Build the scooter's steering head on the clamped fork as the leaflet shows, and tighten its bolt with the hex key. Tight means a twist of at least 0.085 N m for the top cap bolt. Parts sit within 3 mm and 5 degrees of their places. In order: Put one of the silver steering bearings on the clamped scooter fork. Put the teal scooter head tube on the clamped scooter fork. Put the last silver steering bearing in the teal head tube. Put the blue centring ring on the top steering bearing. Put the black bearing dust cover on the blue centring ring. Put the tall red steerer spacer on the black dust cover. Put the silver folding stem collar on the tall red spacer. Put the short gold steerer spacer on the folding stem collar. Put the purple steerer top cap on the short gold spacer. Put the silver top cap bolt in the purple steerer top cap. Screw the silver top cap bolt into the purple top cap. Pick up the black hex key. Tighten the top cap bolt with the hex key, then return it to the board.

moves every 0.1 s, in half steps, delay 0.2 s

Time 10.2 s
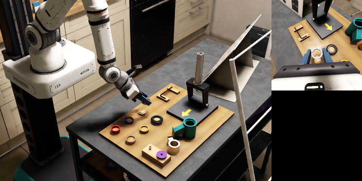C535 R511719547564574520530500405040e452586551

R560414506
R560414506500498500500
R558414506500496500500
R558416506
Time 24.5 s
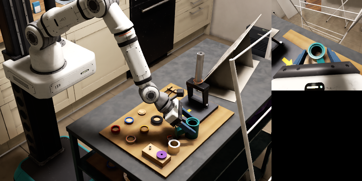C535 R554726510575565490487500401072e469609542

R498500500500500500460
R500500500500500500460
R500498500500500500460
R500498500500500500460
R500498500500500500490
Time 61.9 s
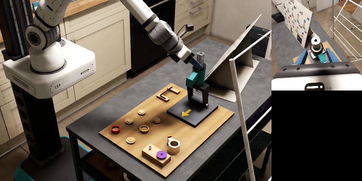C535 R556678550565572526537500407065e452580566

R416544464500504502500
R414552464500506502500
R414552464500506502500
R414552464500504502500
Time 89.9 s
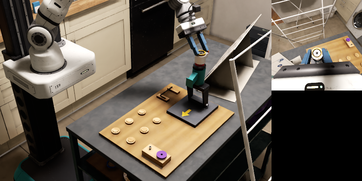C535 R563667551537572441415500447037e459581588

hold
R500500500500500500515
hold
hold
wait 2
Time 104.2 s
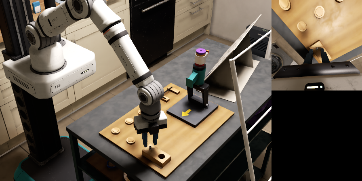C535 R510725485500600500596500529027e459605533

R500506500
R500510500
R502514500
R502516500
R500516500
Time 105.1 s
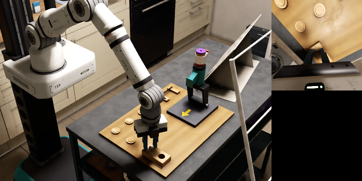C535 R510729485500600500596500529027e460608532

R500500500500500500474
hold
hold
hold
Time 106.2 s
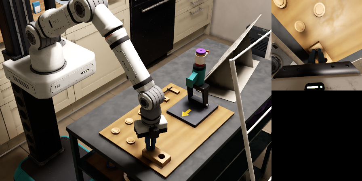C535 R511730485500600500596500529009e461608532

R500456500
R505446505500492500500
R509440514500484500500
R519440526500470500500
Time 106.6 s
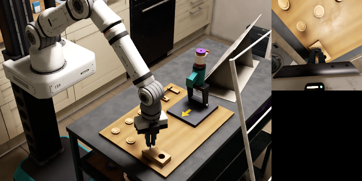C535 R511725485500600500596500529009e459605533

R527442536500458500500
R533446546502446500500
R538446551502438500500
R542446556500436500500
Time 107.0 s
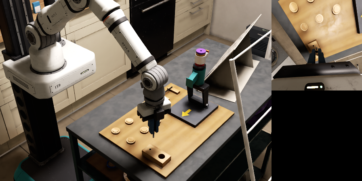C535 R515711490500600499588500548009e457598539

R542446556500436500500
R542446556500434500500
R540448555502434500500
R540448555502436500500
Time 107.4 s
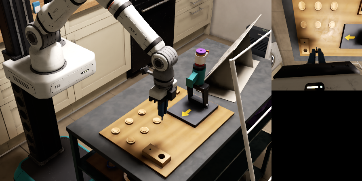C535 R523700501500600500556500583009e458593547

R542448556500436500500
R542446554500434500500
R542446556500434500500
R540448555502436500500
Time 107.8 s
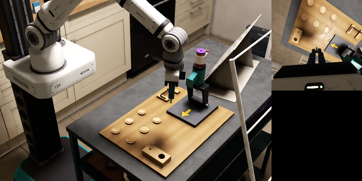C535 R532689513500600500511500599009e459589555

R540448555502436500500
R542446554500434500500
R542446554500434500500
R542448556500436500500
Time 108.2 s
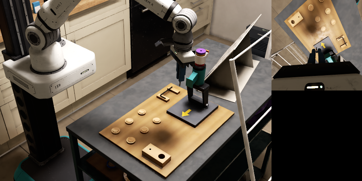C535 R541677525500600500463500593009e461588561

R542448556502436500500
R540448555502434500500
R540448555500434500500
R540450555500436500500
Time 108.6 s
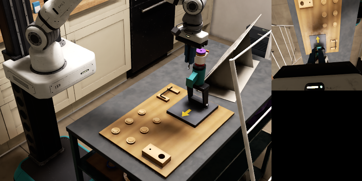C535 R550666537500600500424500565009e464589567

R538452551500440500500
R532464541502450500500
R524478532502462500500
R514490519500478500500
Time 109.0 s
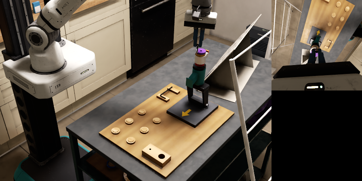C535 R558655548500600500403500523009e469592572

R508498510500488500500
hold
R500500500
hold
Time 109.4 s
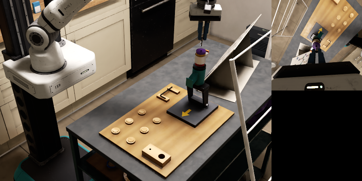C535 R562652553499600500400499504009e472595573

hold
R500502500
R500506500
R500508502
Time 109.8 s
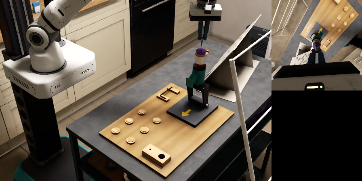C535 R562652553499600500400499503009e472595573

R500508502
R502508502
R502508502
R500510502
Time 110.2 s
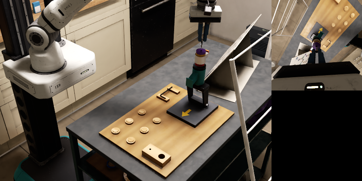C535 R562654553500600500400499503009e472595573

R498510502
R500508500
R500506500
R500506500
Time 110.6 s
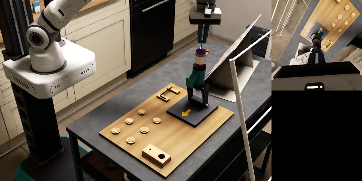C535 R562656553499600500400499503009e472595574

R500504500
R500504500
R500504500
R498506500
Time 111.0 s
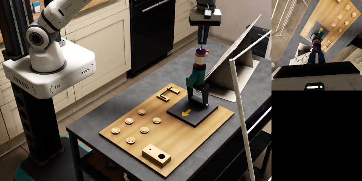C535 R563657553500600500400500503009e472595574

R498508502
R500510500
R500510500
R500510500
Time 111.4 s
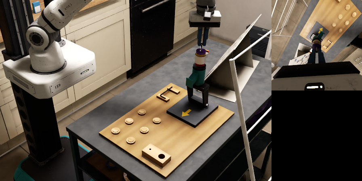C535 R562659554499600500400499503009e472595574

R500510500
R500512500
R500512500
R500508500
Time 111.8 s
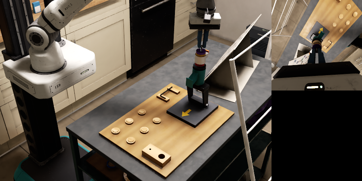C535 R562661553499600500400499503009e472595573

R500504502
R500504502
R500504500
hold
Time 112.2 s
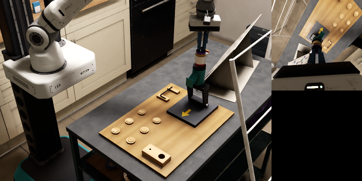C535 R563663553499600500400499503009e472595573

R498504500
hold
hold
hold
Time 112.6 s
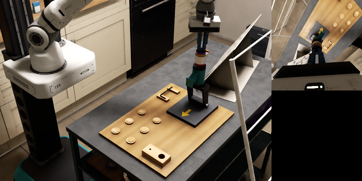C535 R562664553500600500400500503009e472596573

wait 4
R500500502500508500500
R500500502500542500500
R500500502498580500500
R500500502498600500500
R500500502498604500500
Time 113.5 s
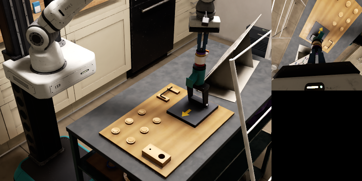C535 R562664553500600500401500516009e472595573

R498498502500604500500
R498498502498604500500
R498498502498606500500
R498498502498606500500
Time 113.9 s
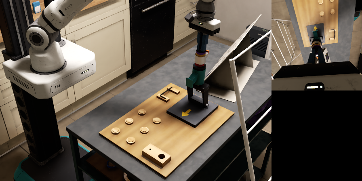C535 R563664553500600500438500579009e472595574

R497498504500604500500
R497498504500604500500
R497498504498604500500
R497498504498604500500
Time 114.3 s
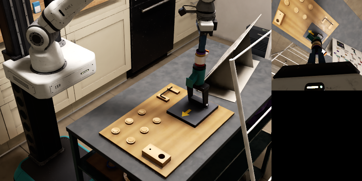C535 R563664553499600500511500599009e472596574

R497498504500604500500
R497498505500604500500
R497498505500604500500
R499498506500606500500
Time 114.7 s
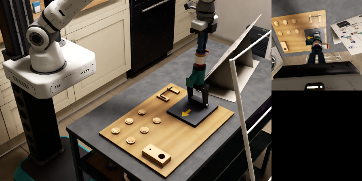C535 R563664553499600500577501564009e473596573

R499498506500606500500
R499498506500604500500
R499498506500604500500
R499498506500604500500
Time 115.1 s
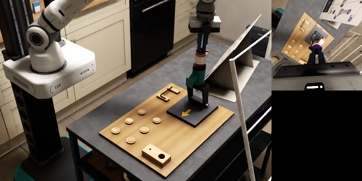C535 R562664553499600500600501492009e473596573

R501498506498604500500
R501498504498604500500
R501498504498604500500
R501498504500598498500
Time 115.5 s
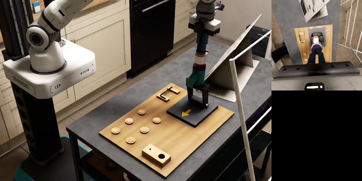C535 R562664553499600501566501425009e473596573

R501498504500562498500
hold
R501498504500504500500
hold
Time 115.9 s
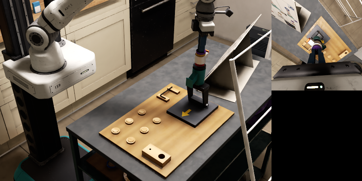C535 R562664553499600501508501400009e472596573

hold
R500500502500500500500
hold
hold
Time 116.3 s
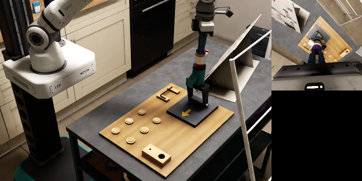C535 R562664553499600501505501400009e472596573

hold
R500500500500500500500
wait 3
R500500500500500500510
R500500500500500500508
hold
hold
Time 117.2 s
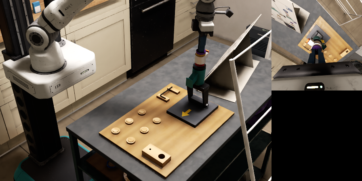C535 R562664553499600501505501400009e472596573

hold
R500498502500470500500
R499496504500424498500
R501496504502396498500
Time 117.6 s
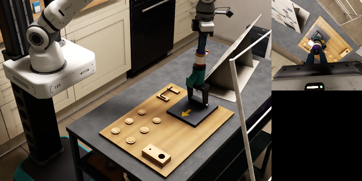C535 R562664553499600501505501400017e473596573

R500498502502390500500
R500500498502390500500
R500500500502390500500
R500498500502390500500
